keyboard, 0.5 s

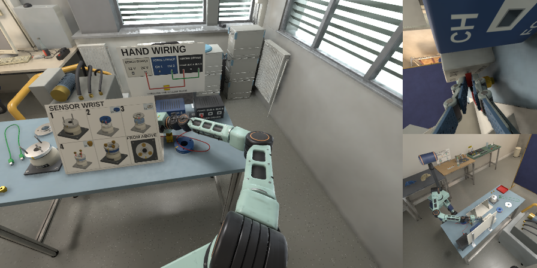R -324 617 704, -91 29 31, 32 95 5, 11. Base. Camera 667, 0 70 71, 100 0 0

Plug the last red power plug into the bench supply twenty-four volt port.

> a1 w8 x11
